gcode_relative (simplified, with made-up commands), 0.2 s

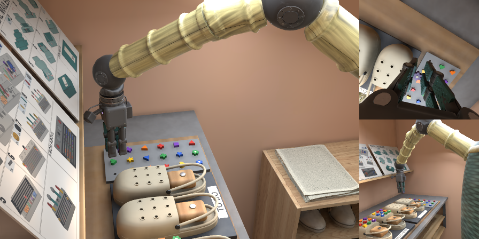R 887 -318 152, 1 0 -100, 42 -91 0, 19. Camera 657 692 870, 4 -85 -52, -100 -5 0

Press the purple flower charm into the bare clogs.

G91 G1 X-34.4 Y35.6 Z1.4 A-0.1 B0.1 C-2.6 S13.2
